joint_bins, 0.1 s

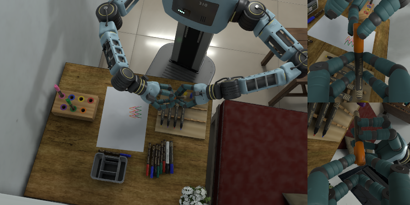R joints 86 16 -78 61 133 -70 -101, 530 88 217, -22 81 -53, -65 28 70, 10, tips 19 -11 129, 19 15 131, -19 4 127, -19 -5 127. L joints 87 70 -89 118 -65 39 -101, 478 106 167, 28 -76 -58, -78 -53 33, 8, tips 19 12 129, 19 -12 130, -19 -12 130, -19 12 130. Torso joints 576. Base. Camera 957 171 1235, -36 -13 -93, -44 90 4

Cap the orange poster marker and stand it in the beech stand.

128 128 128 127 128 128 128 1 128 128 128 128 128 128 128 128 128 128 128 128 128 127 128 128 127 128 129 30 128 129 128 128 127 128 128 127 128 128 129 128 128 128 128 128
